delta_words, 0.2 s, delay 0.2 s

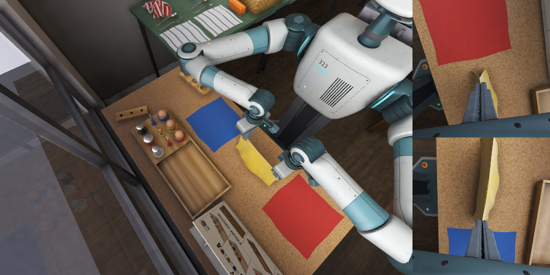R 176 774 366, 0 100 0, -84 0 -55, 2. L 290 775 197, 0 100 0, -83 0 -56, 2. Base. Camera 892, 0 91 42, 100 1 0

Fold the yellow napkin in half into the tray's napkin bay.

R up 36 away 1 tipaway 0 open 1 L up 36 tipaway 0 open 1 B500500500
